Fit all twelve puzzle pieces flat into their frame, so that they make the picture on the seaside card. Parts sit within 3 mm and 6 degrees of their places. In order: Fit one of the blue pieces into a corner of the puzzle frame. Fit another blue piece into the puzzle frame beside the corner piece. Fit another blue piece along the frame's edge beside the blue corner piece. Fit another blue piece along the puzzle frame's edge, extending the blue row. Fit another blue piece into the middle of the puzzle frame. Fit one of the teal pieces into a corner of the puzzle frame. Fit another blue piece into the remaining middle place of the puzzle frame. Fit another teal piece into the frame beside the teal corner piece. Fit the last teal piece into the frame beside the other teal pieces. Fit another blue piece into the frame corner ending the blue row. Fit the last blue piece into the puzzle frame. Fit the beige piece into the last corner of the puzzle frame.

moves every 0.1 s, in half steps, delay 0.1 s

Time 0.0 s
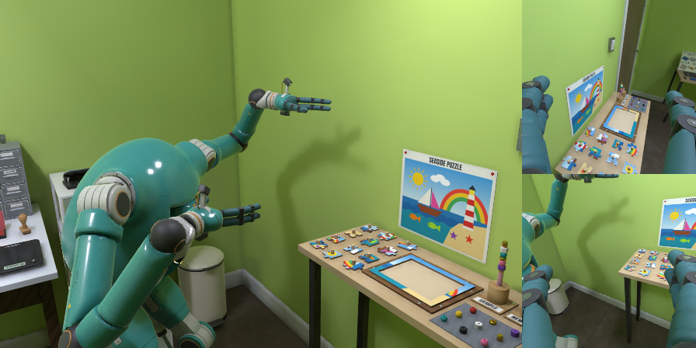C517 R477597506547507588588505453126t500425646i512574647m488574647e401650447 L542552609580507440440498420126t500575645i512426647m488426647e472598695

hold
R500494500e494490495 L498494500
R498478500e487468489 L496478502e515498493
R498462500498500498500e483446486 L496460502500500498500e523488488
R498448502e485434487 L496446502498500498500e521472490
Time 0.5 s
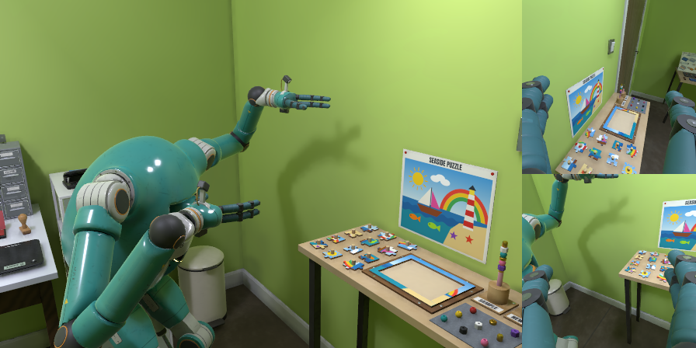C517 R477592506547507588588504453126t500425646i512574647m488574647e399643445 L541546609580506440440499420126t500575645i512426647m488426647e475596694

R498442502500500498500e487432489 L496442500e515460491
R498448500e488440497 L496448500500500498500e508458495
R500456500e488446503 L498454500e500460498
R500460500e486448505 L500458500e498460498
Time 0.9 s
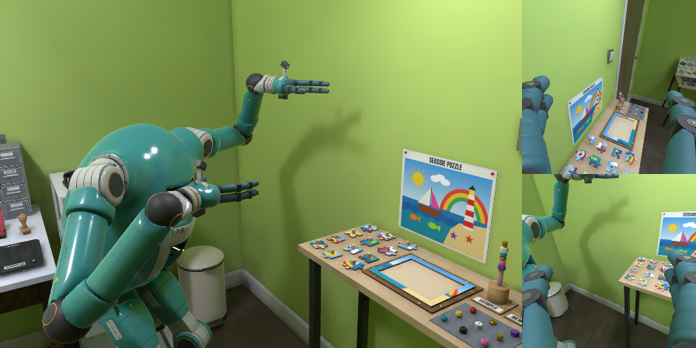C517 R476580506547506588588503453126t500425646i512574647m488574647e397629444 L540535609580504440440499420126t500575645i512426647m488426647e476587692

R500460500e486448505 L500462500e496460498
R502470498e483452509 L504472498500500502500e494464497
R504486498500500502500e481462514 L508488497502500504500e492474497
R504504498502500504500e485482511 L510504495502500504500e498492496
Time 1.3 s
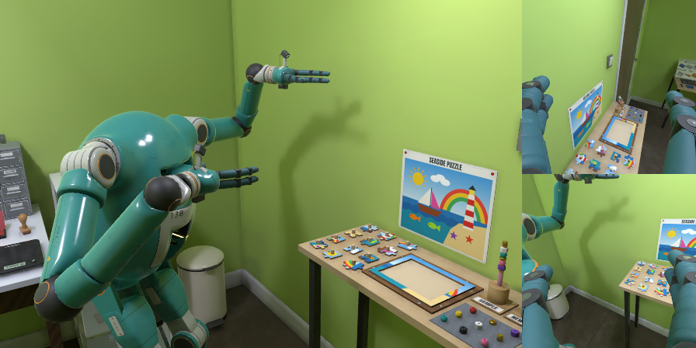C517 R477574506547506588588504453126t500425646i512574647m488574647e394619446 L541528609580505440440499420126t500575645i512426647m488426647e475580692

L506510497
hold
hold
hold
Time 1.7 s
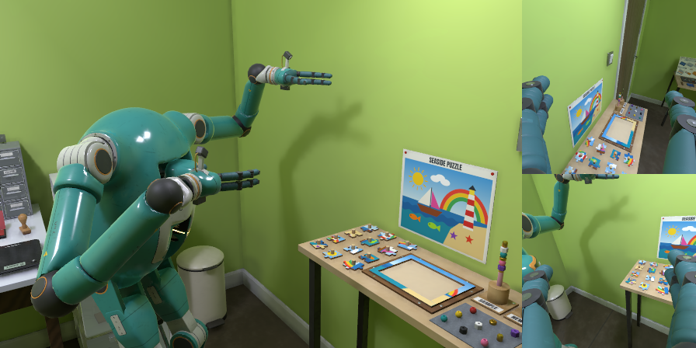C517 R477575506547506588588505453126t500425646i512574647m488574647e393619446 L542530609580507440440498420126t500575645i512426647m488426647e476580691

B500500501
B502500507
B505499516
B509499527
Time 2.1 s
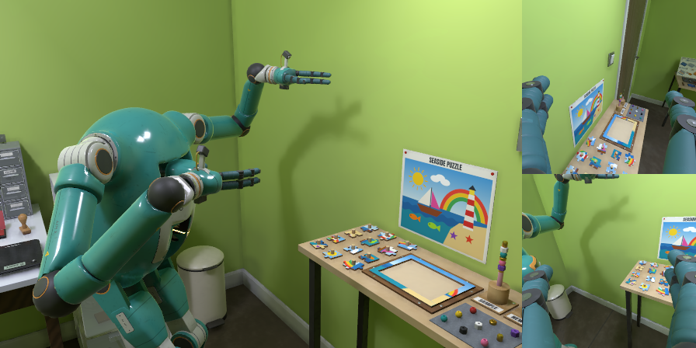C517 R479575508545506589589505455126t500425646i512574647m488574647e396619445 L542529611581506442442498419126t500575645i512426647m488426647e474580693

B512499537
B515498547
B518498555
B520498562
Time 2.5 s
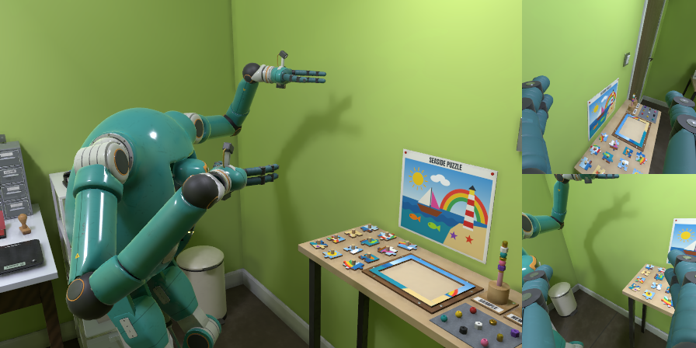C517 R492575515532506595594505468126t500425646i512574647m488574647e419619442 L540529627588506453453498412126t500575645i512426647m488426647e462580698

B522498568
B523498573
B525498576
B525498578
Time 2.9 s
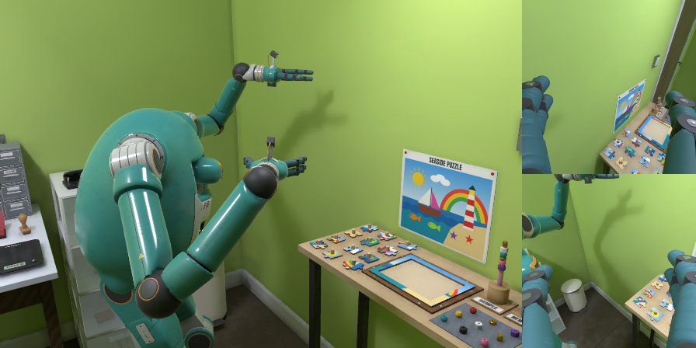C517 R511575531511506599599505489126t500425646i512574647m488574647e455619444 L534529650596506473473498404126t500575645i512426647m488426647e442580703

B526498579
B525498579
B525498578
B524498574
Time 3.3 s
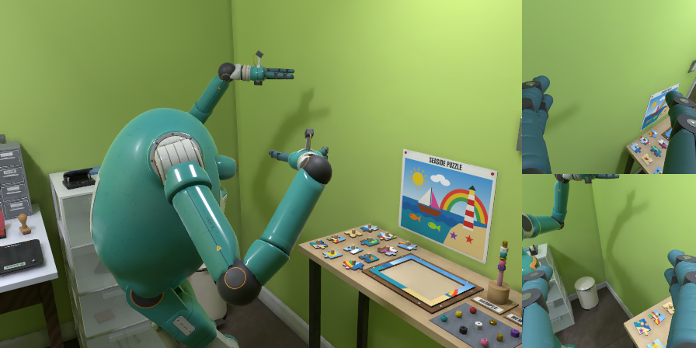C517 R526575550490506599599505510126t500425646i512574647m488574647e484619452 L523530672600506494494498400126t500575645i512426647m488426647e425580704

B522498569
B520498563
B518499556
B515499548
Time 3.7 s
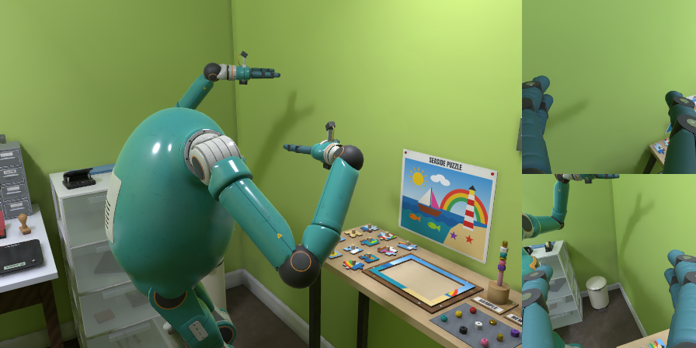C517 R537575573468506595595505532126t500425646i512574647m488574647e522619471 L507529691598506516516498401126t500575645i512426647m488426647e401580700

B512499539
B509498529
B506499519
hold
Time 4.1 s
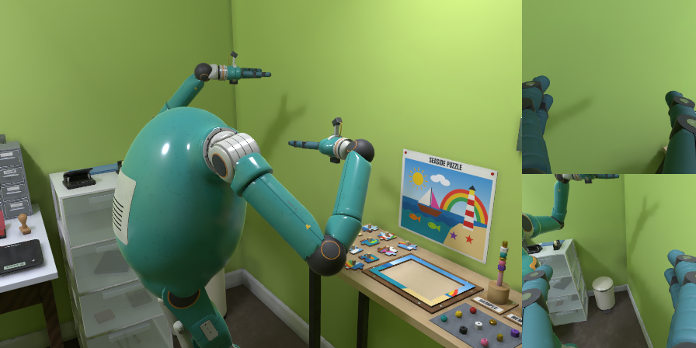C517 R539575584459506591591505541126t500425646i512574647m488574647e535619480 L499529698597506525526498403126t500575645i512426647m488426647e393580697

hold
hold
hold
hold
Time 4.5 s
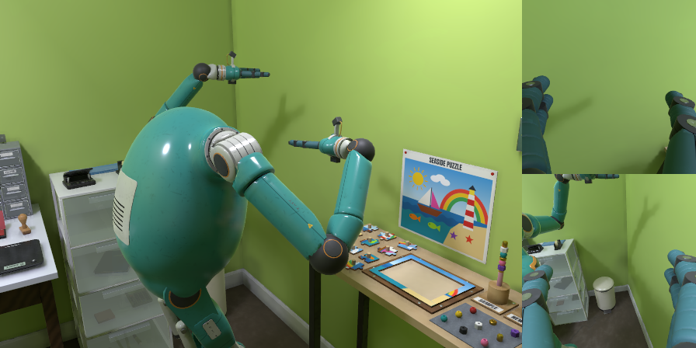C517 R539575584459506591591505541126t500425646i512574647m488574647e535619481 L498529698596506526526498403126t500575645i512426647m488426647e392580697

hold
hold
hold
R500508498500502498500t500502500i500498500m500498500
R502516496500502496500t500511500i500489500m500489500
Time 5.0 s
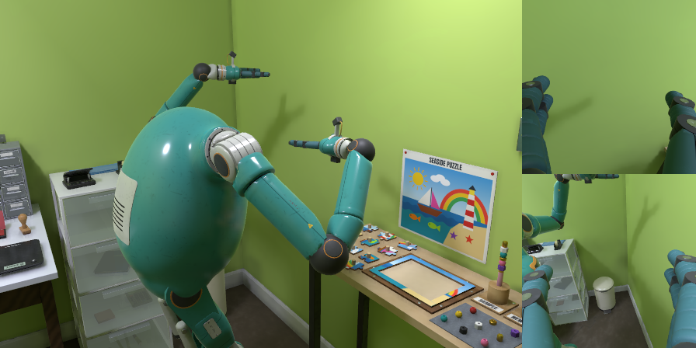C517 R539575584459506591591505540126t500425646i512574647m488574647e535619481 L499529698596506526526498403126t500575645i512426647m488426647e392580697

R505522494500504496500t500512500i500488500m500488500
R505524492499504494500t500510499i500489499m500489499
R503526492499504492500t500507499i500490499m500490499
R505526492499506492500t500506500i500489500m500489500
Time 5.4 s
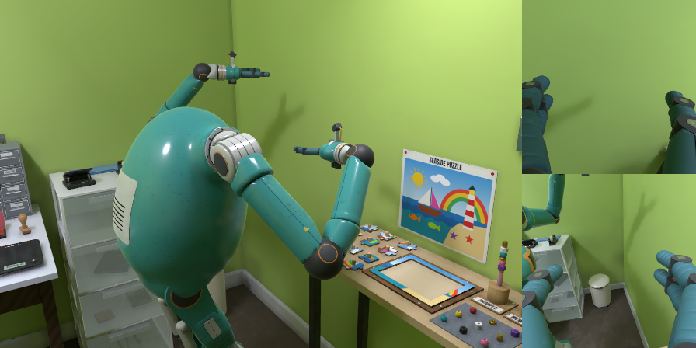C517 R540580583462508592593501538104t500438646i512560647m488560647e531621479 L499529698596506526526498403126t500575645i512426647m488426647e392580697

R505528492497506492500t500506500i500488500m500488500
R505530490495506492500t500506500i500488500m500488500
R505532490493506489500t500508500i500488500m500488500
R505532490491506489500t500508500i500488500m500488500
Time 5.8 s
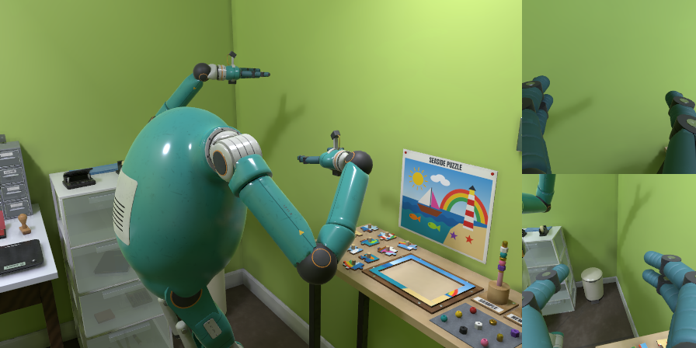C517 R541587581468514594594495533080t500447646i512544646m488544646e526622475 L499529698596506526526498403126t500575645i512426647m488426647e392580697

R505534490489506487500t500509500i500488500m500488500
R507534489487506487500t500509500i500488500m500488500
R507534489487506487500t500509500i500488500m500488500
R507534489485504487500t500509500i500488500m500488500
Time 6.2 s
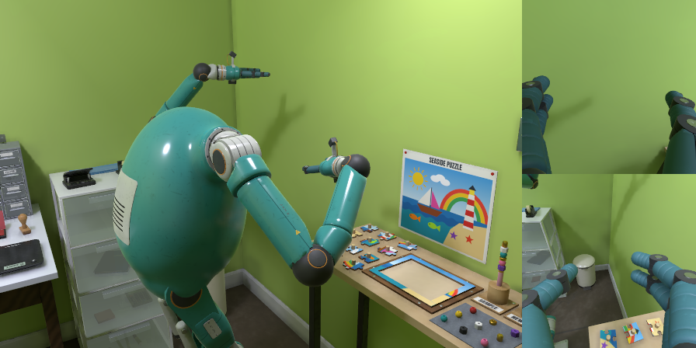C517 R543595578474525593595489529055t500458646i512530647m488530647e524620470 L499529698596506526526498403126t500575645i512426647m488426647e392580697

R505536490481504488500t500512500i500489500m500489500
R507536491479504488500t500512500i500495500m500495500
R509536489477504486500t500512500i500496500m500496500
R511536489475504486500t500512500
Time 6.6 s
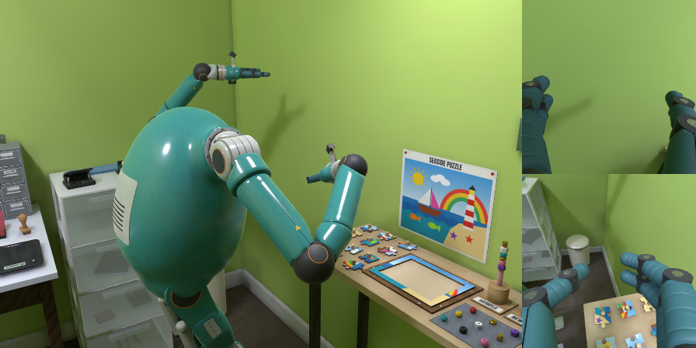C517 R544602576479539590595485529034t500470646i512521647m488521647e524617467 L499529698596506526526498403126t500575645i512426647m488426647e392580697

R513536491473504488500t500501500i500497500m500497500
R515536491471502489500t500503500i500499500m500499500
R515536491469502489500t500502500i500499500m500499500
R515536493467502489500
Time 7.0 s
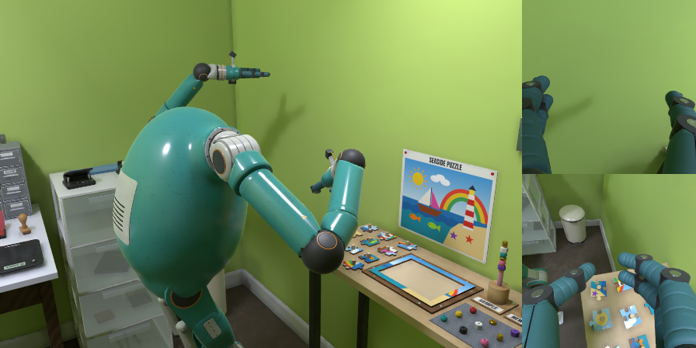C517 R547611574485558580594483530025t500476646i512518647m488518647e529609464 L499529698596506526526498403126t500575645i512426647m488426647e392580697

R511536493465500489500
R509538493465500491500t500502500i500501500m500501500
R505538492464500493500
R501538492464500493500
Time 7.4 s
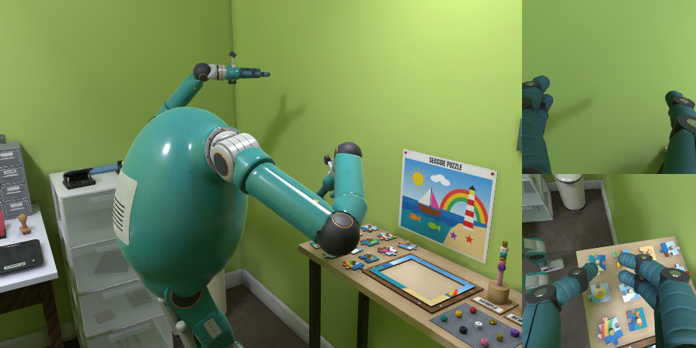C517 R550619572490578562593484534022t500479646i512518647m488518647e537600467 L499529698596506526526498403126t500575645i512426647m488426647e392580697

R497538492464500493500
R495540492464500493500
R497542492464500493500
R501542494466500495500
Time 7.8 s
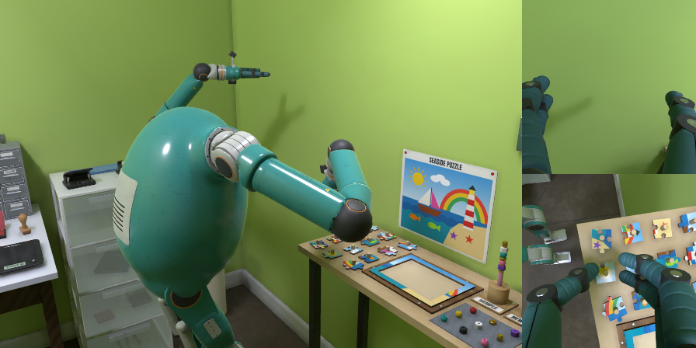C517 R549630569495593536592490538022t500480646i512519647m488519647e547596476 L499529698596506526526498403126t500575645i512426647m488426647e392580697

R505542494468500495500
R504544496468498495500
R504544496470498495500
R504544498474500496500
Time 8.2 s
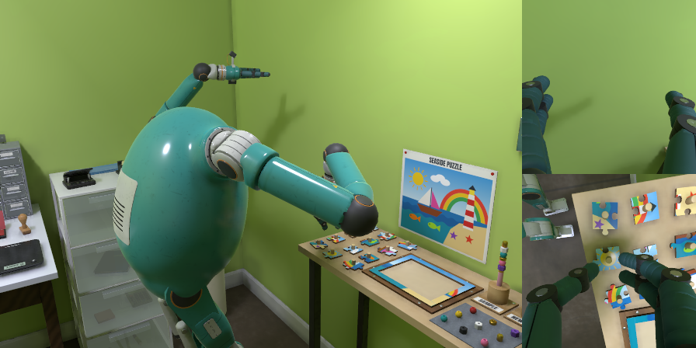C517 R550638568498599516591495540022t500480646i512519647m488519647e551597484 L499529698596506526526498403126t500575645i512426647m488426647e392580697

R502544496478500498500
R502540498482500498500e508508529
R502524498488500497500e507500517
hold
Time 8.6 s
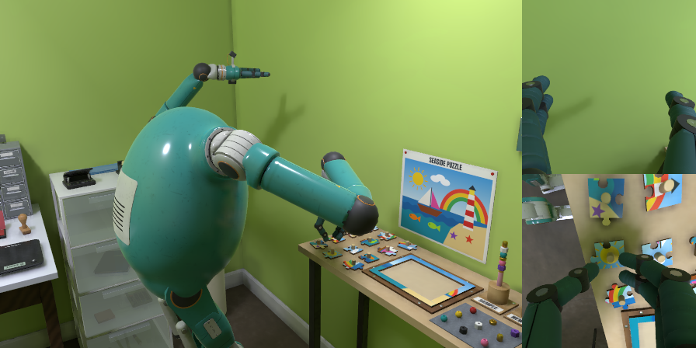C517 R551647567500600500591500541022t500480646i512519647m488519647e554600493 L499529698596506526526498403126t500575645i512426647m488426647e392580697

R500500500500500500500
hold
R500502500
R500512498
R500520496
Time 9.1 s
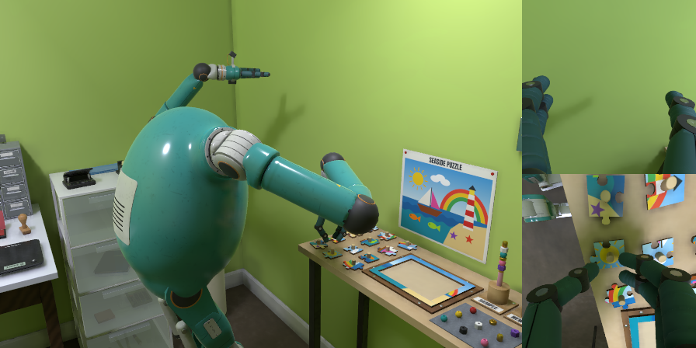C517 R551648567500600500591500541022t500480646i512519647m488519647e554600493 L499529698596506526526498403126t500575645i512426647m488426647e392580697

R500524496
R500526496
R500524498
R500522500t500505500i500496500m500496500
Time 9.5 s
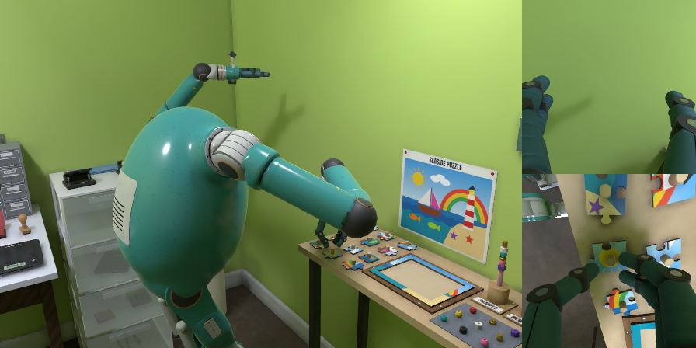C517 R551653566500600500591500541022t500480646i512519647m488519647e552602492 L499529698596506526526498403126t500575645i512426647m488426647e392580697

R500518500t500502500i500499500m500499500
R500512500t500502500i500498500m500498500
R500506500t500501500
Rt500502499
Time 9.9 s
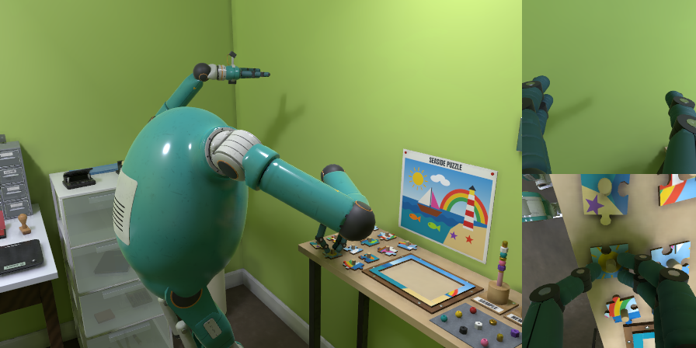C517 R551656566500600500591500541017t500483646i512517647m488517647e552603491 L499529698596506526526498403126t500575645i512426647m488426647e392580697

Rt500502500i500497500m500497500
Rt500502500i500499500m500499500
Rt500503500i500497500m500497500
Rt500505500i500495500m500495500
Rt500505500i500495500m500495500
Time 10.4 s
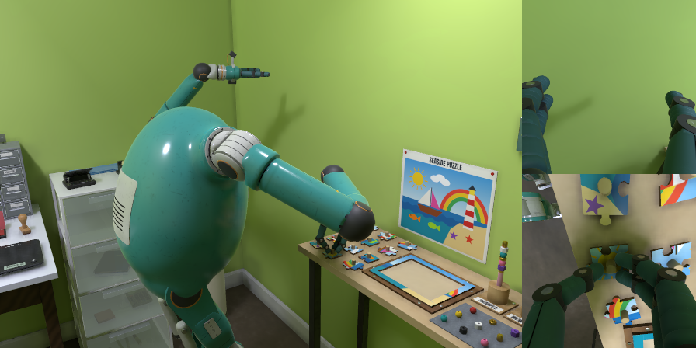C517 R551657566500600500591500541011t500486645i512514647m488514647e552604491 L499529698596506526526498403126t500575645i512426647m488426647e392580697

Rt500505500i500495500m500495500
Rt500505500i500495500m500495500
Rt500500499i500494500m500494500
Rt500501499i500499499m500498499
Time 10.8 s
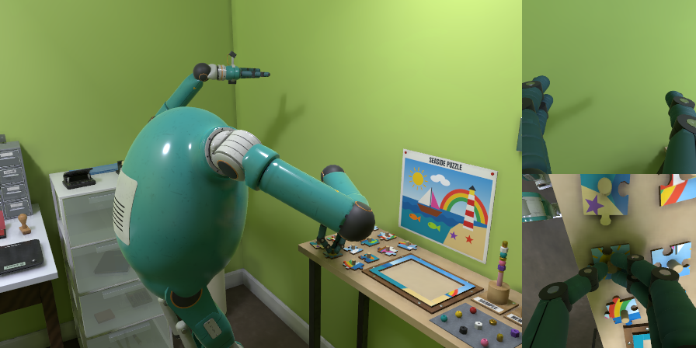C517 R551657566500600500591500541002t500491646i512509647m488510647e552604491 L499529698596506526526498403126t500575645i512426647m488426647e392580697

Rt500502499i500499499
hold
hold
R500490500
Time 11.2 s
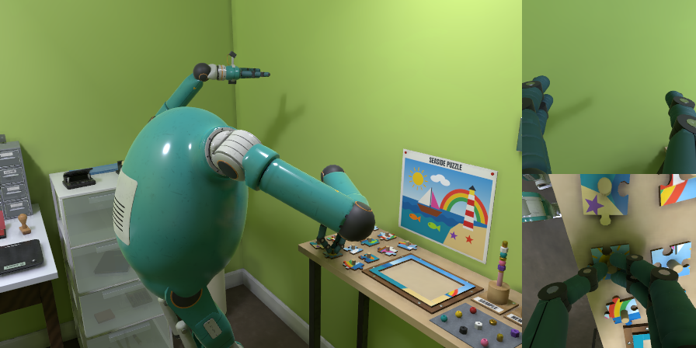C517 R551657566500600500591500541002t500490646i512509647m488509647e552604491 L499529698596506526526498403126t500575645i512426647m488426647e392580697

R502478500500498500500
R510466497500490500500
R523464492500480500500
R540470483500466502500
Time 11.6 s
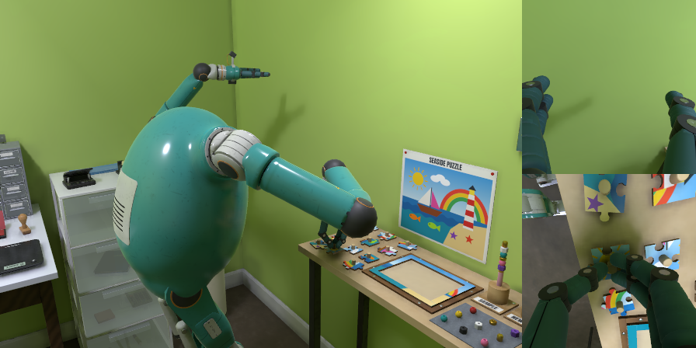C517 R553650565500600500588500548002t500490646i512509647m488509647e553599491 L499529698596506526526498403126t500575645i512426647m488426647e392580697

R558480477500454502500
R573490472500442500500
R581498469500434500500
R585500467500430500500
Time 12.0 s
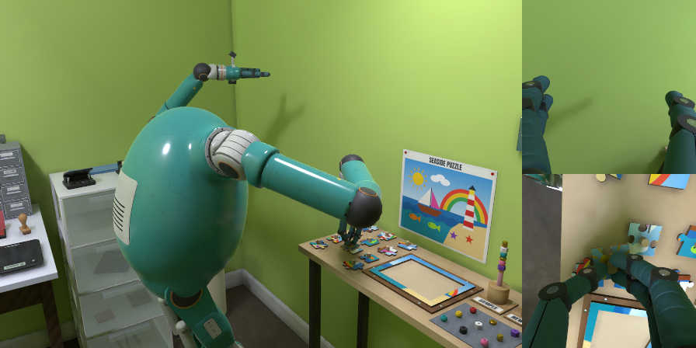C517 R568648559500600500561500579002t500490646i512509647m488509647e554592486 L499529698596506526526498403126t500575645i512426647m488426647e392580697

R585500467502430500500
R585500467502430500500
R585500467500428500500
R585500469500428498500
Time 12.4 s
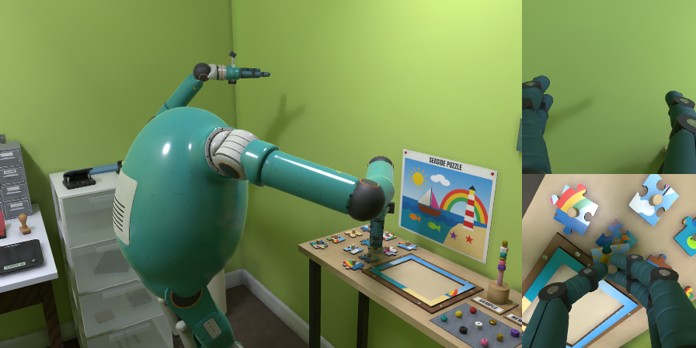C517 R587648552499600500513500599002t500490646i512509647m488509647e555587485 L499529698596506526526498403126t500575645i512426647m488426647e392580697

R583500469500430498500
R575502472500436500500
R564504478500446500500
R548504484500460498500
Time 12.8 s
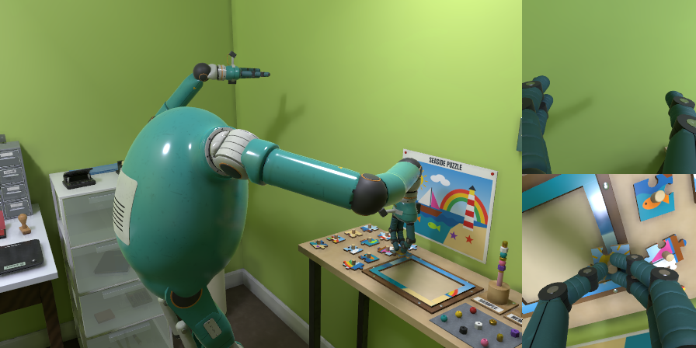C517 R603648546499600500467500595002t500490646i512509647m488509647e557585488 L499529698596506526526498403126t500575645i512426647m488426647e392580697

R531508489500472498500
R515520493
R504528498
R500520500
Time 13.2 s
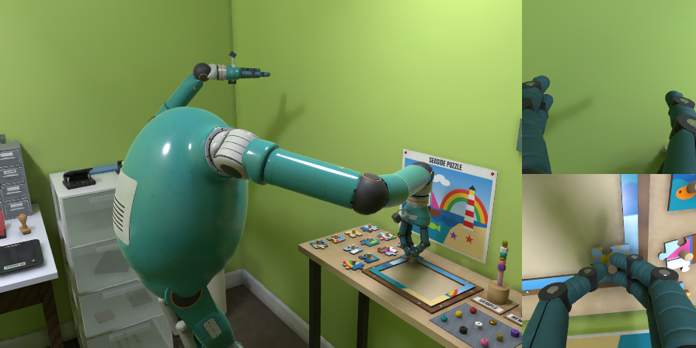C517 R607652544500600500456500590002t500490646i512509647m488509647e557587489 L499529698596506526526498403126t500575645i512426647m488426647e392580697

hold
hold
R500502498
R502504496
R502504496500502500500
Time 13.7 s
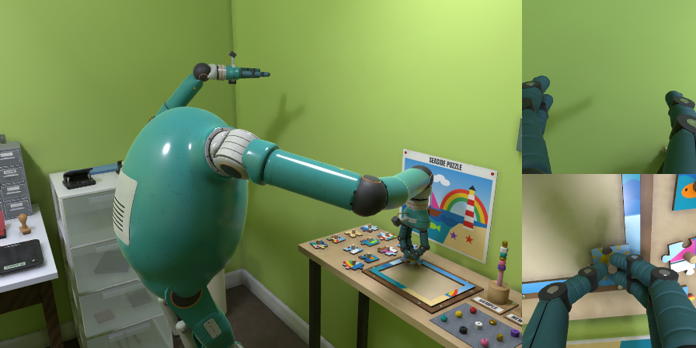C517 R608653544500600500456500590002t500490646i512509647m488509647e557587489 L499529698596506526526498403126t500575645i512426647m488426647e392580697

hold
R500504500
R500504500
R500506500
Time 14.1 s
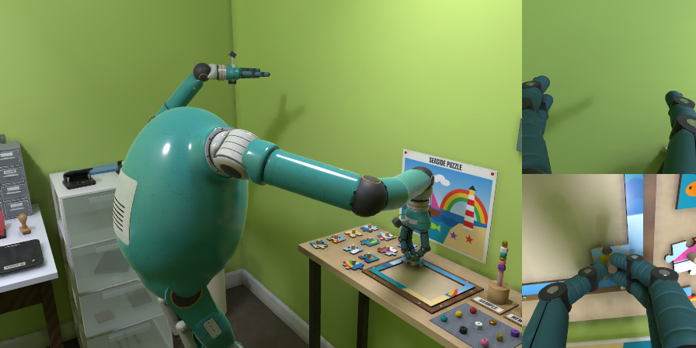C517 R608654544500600500457500590002t500490646i512509647m488509647e557587489 L499529698596506526526498403126t500575645i512426647m488426647e392580697

R500508500
R498512500
R500512500
R500508500
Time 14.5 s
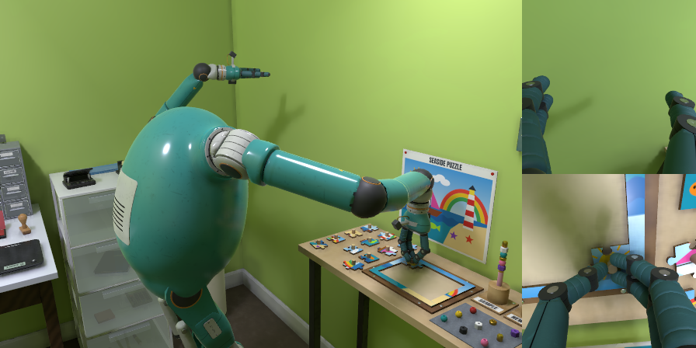C517 R608655544500600500457500590002t500490646i512509647m488509647e557588489 L499529698596506526526498403126t500575645i512426647m488426647e392580697

hold
hold
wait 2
Rt500498500i500502500m500502500
Rt500494500i500505500m500505500
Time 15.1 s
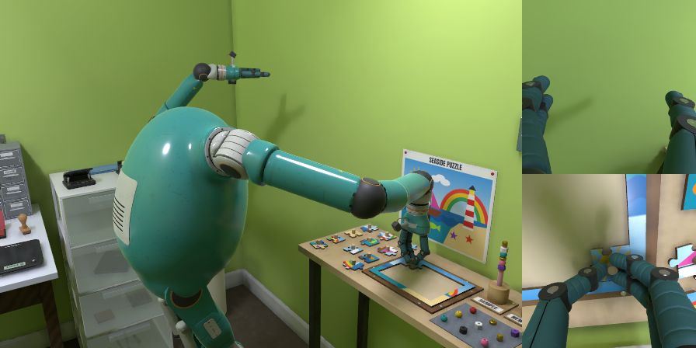C517 R608656544500600500457500590002t500490646i512509647m488509646e557589490 L499529698596506526526498403126t500575645i512426647m488426647e392580697

Rt500494500i500506500m500506500
Rt500495500i500505500m500505500
Rt500496500
hold
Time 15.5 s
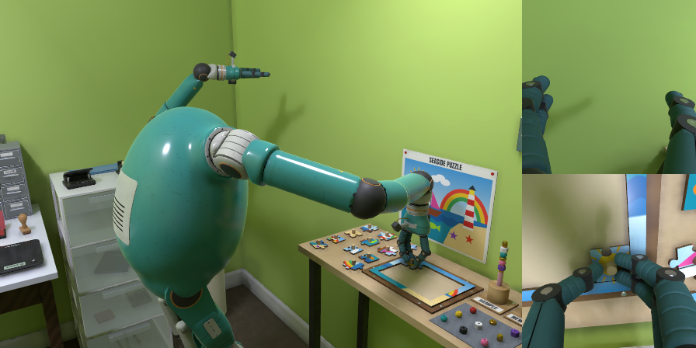C517 R608657544500600500457500590013t500484645i512514647m488515646e557589490 L499529698596506526526498403126t500575645i512426647m488426647e392580697

Rt500499500
R500490500t500497500i500504500m500503500
R500472500
R499466508500502500500i500503500
R496476520500504500500
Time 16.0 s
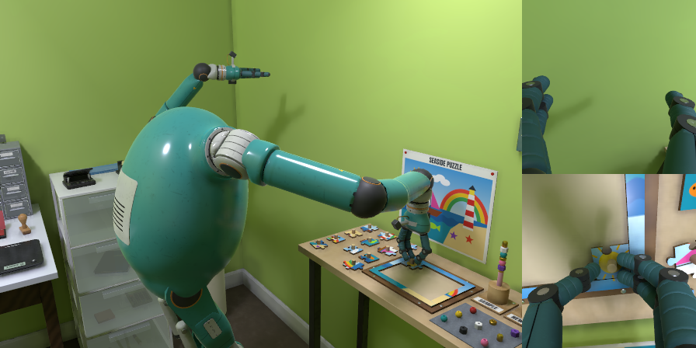C517 R608653544500600500457500590020t500481645i512518647m488518646e557587489 L499529698596506526526498403126t500575645i512426647m488426647e392580697

R491486539500508500500
R487490561500514500500
R481496581500518500500
R477500596500522500500
